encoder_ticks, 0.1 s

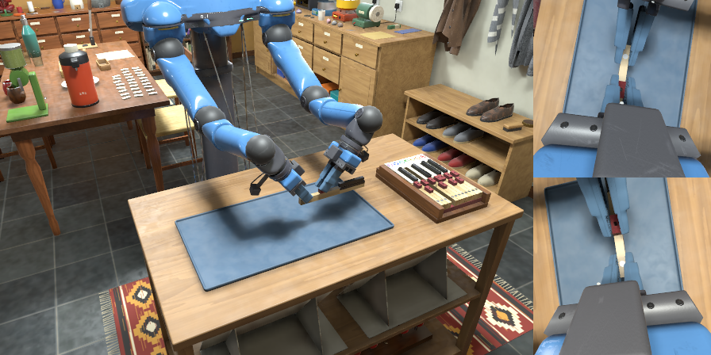R joints -5 60 43 37 -98 -77, 716 -23 112, 0 59 -80, 100 0 0, 12. L joints -4 61 45 39 -100 -77, 716 34 129, 0 -62 -79, -100 0 0, 12. Torso joints 546. Base. Camera 1559 -524 775, -78 35 -52, 43 90 -2
1988,2736,2536,2466,932,1170,12,2004,2739,2557,2489,908,1172,12,546,0,0,2048

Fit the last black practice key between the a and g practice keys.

1988,2735,2539,2466,932,1170,34,2005,2741,2555,2489,907,1171,0,546,0,0,2048
